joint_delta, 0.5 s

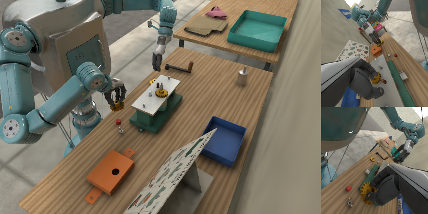R joints 50 41 -38 124 84 -87 -25, 376 -118 185, 1 1 -100, 1 100 1, 18, tips 15 27 124, 20 59 126, 4 60 125. L joints 87 57 -76 118 98 -62 -17, 424 148 218, -1 0 -100, -26 97 1, 35, tips 15 -22 124, 21 -72 125, 4 -71 125. Torso joints 307. Base. Camera 851 -625 797, -34 64 -69, 88 48 1

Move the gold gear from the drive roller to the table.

R312685601538569590340485t502523492i500483493m501493497 L492350447395357555654499t500500500i500500500m500499500 T501 B500500500
